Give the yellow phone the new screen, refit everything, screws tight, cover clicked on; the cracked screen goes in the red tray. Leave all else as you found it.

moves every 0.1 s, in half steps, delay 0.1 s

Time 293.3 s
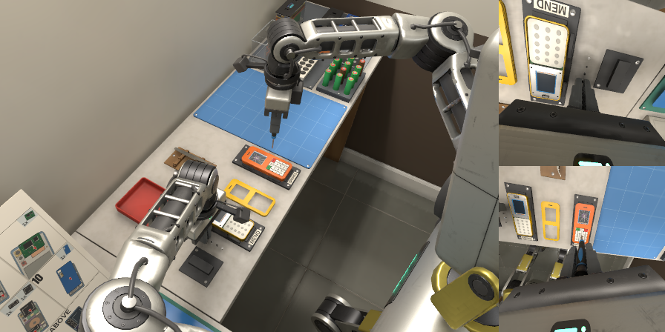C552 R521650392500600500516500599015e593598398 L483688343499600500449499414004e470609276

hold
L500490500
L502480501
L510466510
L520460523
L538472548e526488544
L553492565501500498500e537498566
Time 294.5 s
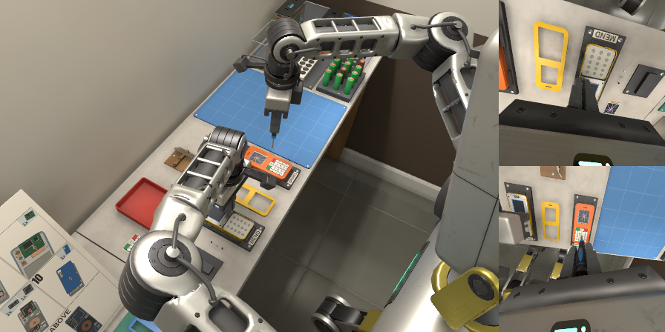C552 R521650392500600500516500599015e593598398 L496682359500600500449500414004e479608291

hold
hold
L500502500
L500504500
hold
hold
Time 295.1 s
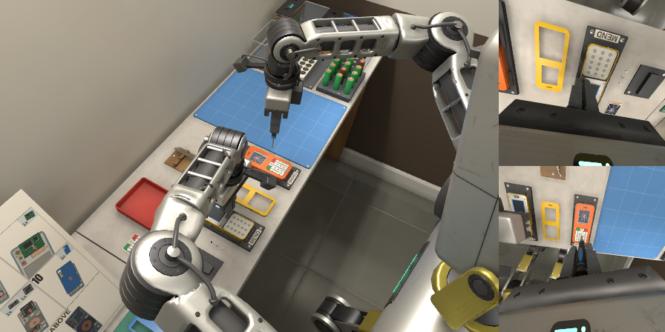C552 R521650392500600500516500599015e593598398 L496682359500600500449500414004e479609291

hold
hold
hold
L500502500
hold
L500502500
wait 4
L500502500
hold
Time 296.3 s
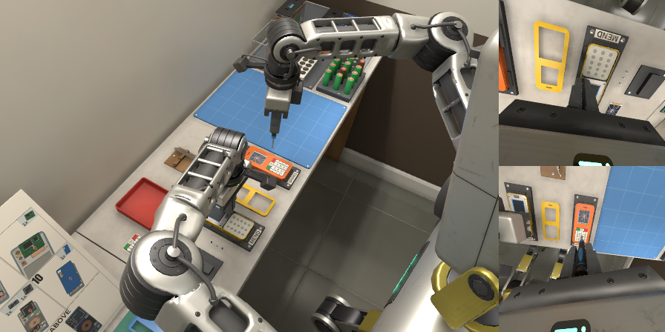C552 R521650392500600500516500599015e593598398 L496683359500600500449500414004e479609291

hold
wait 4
L500500500500500500510
L500500500500500500505
hold
hold
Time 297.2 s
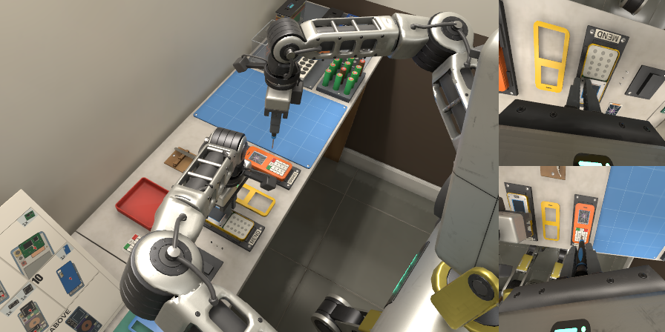C552 R521650392500600500516500599015e593598398 L496683359500600500449500414007e479609291

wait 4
L500498500
L500492500
L500490500
hold
L500498500
hold
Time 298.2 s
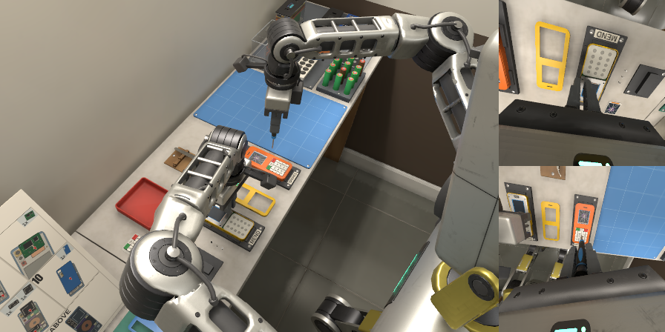C552 R521650392500600500516500599015e593598398 L496682359500600500449500414007e479608291

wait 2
L486494476
L472488452
L461490430e464480433
L459502423e465484428
L466522440
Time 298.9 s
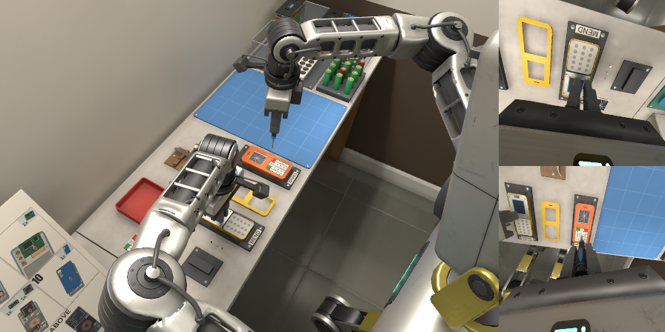C552 R521651392500600500516500599015e593598398 L490680348500600501449500414007e472605278

L479536465
L493528484
hold
hold
hold
